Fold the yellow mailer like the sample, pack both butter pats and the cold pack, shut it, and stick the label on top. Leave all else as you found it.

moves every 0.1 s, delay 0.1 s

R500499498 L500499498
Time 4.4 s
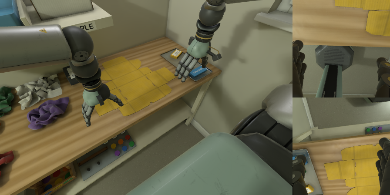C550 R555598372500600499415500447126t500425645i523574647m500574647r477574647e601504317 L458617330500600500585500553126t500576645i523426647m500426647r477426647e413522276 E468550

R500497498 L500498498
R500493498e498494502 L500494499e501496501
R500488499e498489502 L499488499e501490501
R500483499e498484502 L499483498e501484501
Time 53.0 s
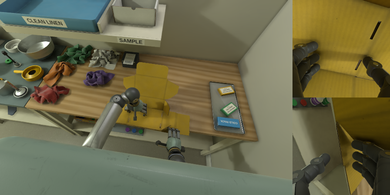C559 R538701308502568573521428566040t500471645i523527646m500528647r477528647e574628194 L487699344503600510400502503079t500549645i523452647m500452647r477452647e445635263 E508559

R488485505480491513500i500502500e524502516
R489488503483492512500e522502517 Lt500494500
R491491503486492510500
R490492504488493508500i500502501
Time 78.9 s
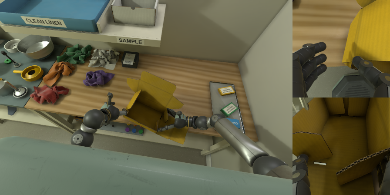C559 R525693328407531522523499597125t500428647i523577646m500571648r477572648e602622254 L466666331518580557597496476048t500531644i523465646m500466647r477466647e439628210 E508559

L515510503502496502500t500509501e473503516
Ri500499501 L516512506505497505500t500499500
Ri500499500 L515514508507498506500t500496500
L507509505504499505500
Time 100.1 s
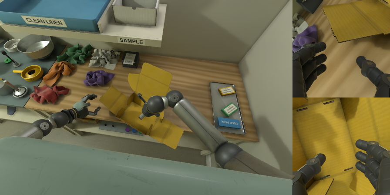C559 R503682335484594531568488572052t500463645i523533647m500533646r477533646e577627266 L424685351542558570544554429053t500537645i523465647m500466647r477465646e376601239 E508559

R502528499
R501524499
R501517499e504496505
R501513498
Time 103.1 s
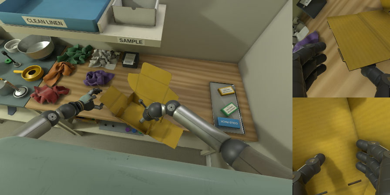C559 R503698337480593530569491572056t500461645i523535647m500535647r477534646e582625269 L431683360542559569546551428053t500537645i523465647m500466647r477465646e378605247 E508559

L509484497491497497500
Rt500498501r500503502 L510484497491497496500
L510485497490496496500
Rr500504503 L511486497491496497500
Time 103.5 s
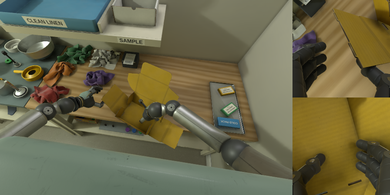C559 R503698337480593530569491572055t500462645i523535647m500535647r477534646e582625269 L434676359542565563552540424053t500537645i523465647m500466647r477465646e375601249 E508559

Rt500499501 L513487496492497497500
R502513498500499500500 L514487495493497497500
Rt500499500 L514488495495496497500
R503513498r500504502 L514490494496496498500
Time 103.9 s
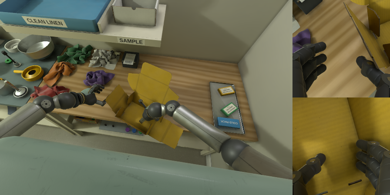C559 R503698337481593531569491572055t500462645i523535647m500535647r477535647e582625269 L439670357541571557558528424053t500537645i523465647m500466647r477465646e375600252 E508559

Rt500499500 L515491494495497498500
L515492494496497498500
R503513498 L516493493496497498500
Rt500500501 L516494493496497498500
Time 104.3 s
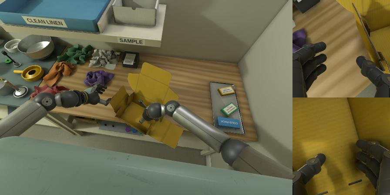C559 R503698337481593531569490572055t500462645i523535647m500535647r477535646e582625269 L445666354541573555563521425053t500537645i523465647m500466647r477465646e375600252 E508559

L516495493496496498500
Rr500504502 L516497492495495497500
L515499492494495497500
L513501493493493497500
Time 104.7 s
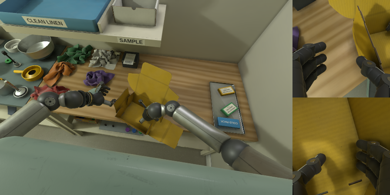C559 R503698337481593531569490572054t500463645i523535647m500535647r477535646e582625269 L451664351540575553568514428053t500537645i523465647m500466647r477465646e377603253 E508559

Rt500501500 L512502493492491496500
L512503492492490496500
L512503493491490496500
L512504493491491496500
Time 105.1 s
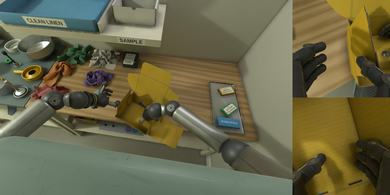C559 R503698337481593531569490572054t500463645i523535647m500535647r477535646e582625269 L456665347538578549577502437053t500537645i523465647m500466647r477465646e380607254 E508559

L511504493493491497500e506507505
L512505493497493499500
L513506494500496500500
L513507495504498501500
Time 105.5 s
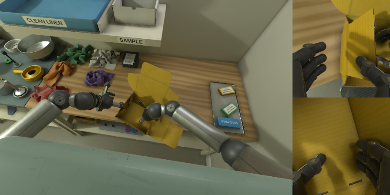C559 R503698337481593531569490572054t500463645i523535647m500535647r477536646e582625269 L461666344535581546585493448052t500536645i523465647m500466647r477465646e383610255 E508559

L513509495507499503500
L512510495507500504500
L510511496508500504500t500502501
Rr500503503 L509513497507500503500t500503501
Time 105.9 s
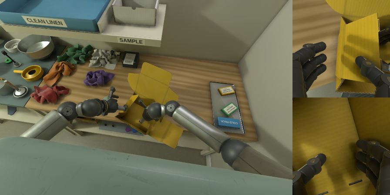C559 R503698337481593531569490572054t500463645i523535647m500535647r477536646e582625269 L466670342532578553586499449051t500535645i523465647m500466647r477465646e387614249 E508559

L507514497506500503500
L504512498504500502500
L503510499t500503500
L502507500501500501500
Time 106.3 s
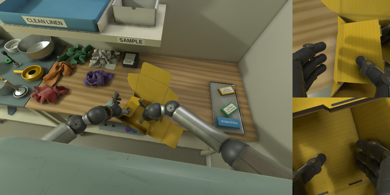C559 R503698337481593531569490572054t500463645i523535647m500535647r477535647e582625269 L469674341530575559586506449053t500536645i523465647m500466647r477465646e390617243 E508559

Rr500502502
hold
Rt500501501
hold
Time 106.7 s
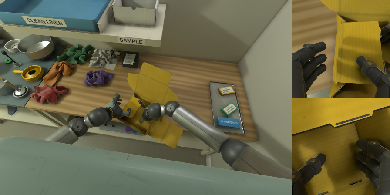C559 R503698337481593531569490572054t500463645i523535647m500535647r477535647e582625269 L469675340530574560586506449054t500537645i523465647m500466647r477465646e391617242 E508559

Lt500501500
L499502501
L498497502
L496491503
Rt500502500 L494485504501501501500
L493480505501503501500
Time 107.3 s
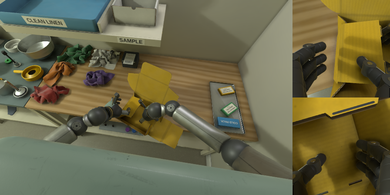C559 R503698337481593531569490572054t500463645i523535647m500535647r477535647e582625269 L468673341530574560586507449054t500538645i523465647m500466647r477465646e390616242 E508559

L491478508500506500500t500500501
L490476511499508500500
L493474512498512502500
L496475511498516504500
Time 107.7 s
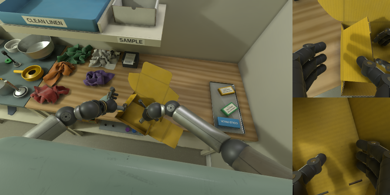C559 R503698337481593531569490572054t500463645i523535647m500535647r477536647e582625269 L464664344534574558582507443054t500537645i523465647m500466647r477465646e383611248 E508559

L498477510498516506500t500499499
L500482508498514506500
L501490505498508504500
Rr500501502 L501497501499503501500
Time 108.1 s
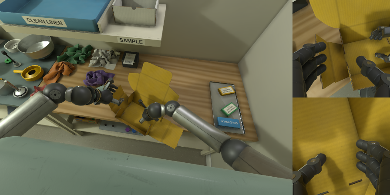C559 R503698337481593531569490572054t500463645i523535647m500535647r477536647e582625269 L463654347540578548566512426053t500537645i523465647m500466647r477465646e379604262 E508559

hold
Rt500502500
L501500501
hold
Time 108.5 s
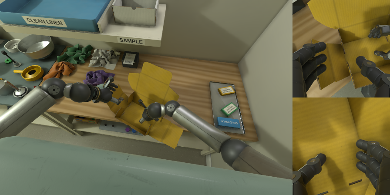C559 R503698337481593531569490572054t500463645i523535647m500535647r477535647e582625269 L463653347541579546564511424053t500536645i523465647m500466647r477465646e379603264 E508559

L502501501
L502501501
L501501501
hold
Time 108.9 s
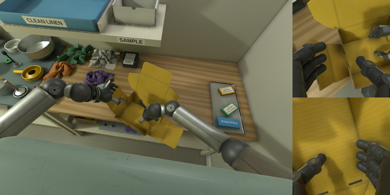C559 R503698337481593531569490572054t500463645i523535647m500535647r477535647e582625269 L463654348541579546564511424053t500536645i523465647m500466647r477465646e379603264 E508559

hold
Rr500501501
R503510499t500499500i500504500m500504500r500505501
R504506499500499500500t500494500i500507500m500507500r500509501
R503499499501499499500t500489500i500510500m500510500r500515501
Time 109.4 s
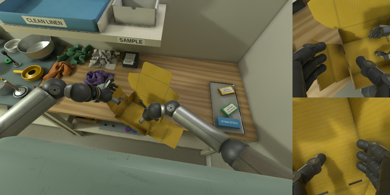C559 R503698336481593531569490572056t500463645i523536647m500536647r477535646e582625269 L463654348541579546564511424053t500536645i523465647m500466647r477465646e379603263 E508559

R503490498501499498500t500484500i500511500m500511500r500520500e502498502
R501480497501499498500t500480500i500512500m500512500r500514499
R500473498i500512500m500512500r500509499
R500471498t500489500i500512500m500512500r500507500
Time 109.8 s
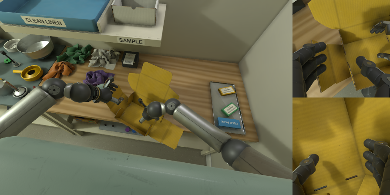C559 R503692335483593531568488572086t500446645i523550647m500550647r477554647e582625268 L463654347541579546564511424053t500536645i523465647m500466647r477465646e379603262 E508559

R501470499t500491500i500511500m500511500r500508500
R501470499t500490500i500511500m500511500r500509500 L505501498500502501500
R502470498501500500500t500490500i500511500m500511500r500510500 L511502497499505503500
R506477495502499502500t500490500i500509500m500511500r500511500e486509482 L518502495498509505500
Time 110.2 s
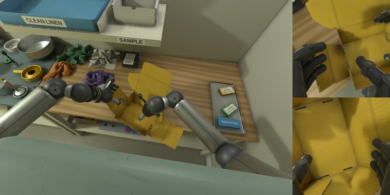C559 R504679335483593532568487573112t500435645i523564647m500564647r477564647e577627265 L465654347541579545562512423053t500536645i523465647m500466647r477465646e379604263 E508559

R513484490503498506500t500490499i500511498m500511498r500511498e503510471 L525504492497513507500
R521491485505498509500t500488496i500511496m500510496r500510496e528506467 L529505490497515508500
R526495482506497510500t500488495i500512494m500511494r500510494e550499466 L531505490497516508500e524507536
R527498480507496512500t500485492i500512493m500511493r500511493 L531505490496517508500e522498540
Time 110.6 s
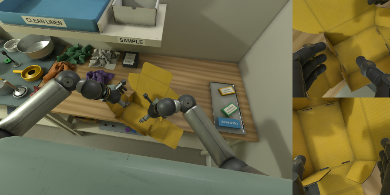C559 R510673331473589537567490574126t500423643i523577645m500577645r477577644e579631254 L475657343540585534545514412053t500536645i523465647m500466647r477465646e387607273 E508559

R524500480507496512500t500486491i500512492m500512492r500512492 L530505490496516508500e521492542
R523503480508497512500t500487490i500512492m500512492r500512492 L526510491497515507500e519491538
R521507481508497513500t500488490i500512492m500513492r500513492 L521517493498512506500e515491529
R520509481508496513500t500488489i500512492m500513492r500513492 L514526495498508504500e512497515
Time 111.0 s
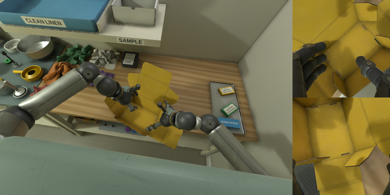C559 R519673322456579543564493576126t500408634i523592636m500592636r477591635e601627236 L486661340536591521522513403053t500536645i523465647m500466647r477465646e395605290 E508559

R519511481508496513500 L507537497499504502500e508507499
R519512481508496513500 L502545498e504514488
R518512481508496513500 L500547498e503515486
R515511485508497513500i500501499 L499546499
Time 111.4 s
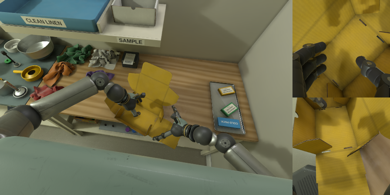C559 R527677315440563548560496580126t500399626i523602629m500603629r477602629e613619220 L489678339535592517516512402053t500536645i523465647m500466647r477465646e399607292 E508559

R511513489508497513500 L499544499
R505515495508496513500 L500537499
R498516501507496513500 L500528500
R494515505507497512500 L499521500
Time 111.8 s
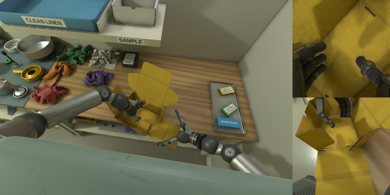C559 R531683312426544551556498583126t500398625i523602629m500603629r477603629e615617214 L489695339535592517516512402053t500536645i523465647m500466647r477465646e401613288 E508559

R493512505506497510500 L499514499
R495509503504498507500 L499512498
Lt500501501
Lt500501502r500501501
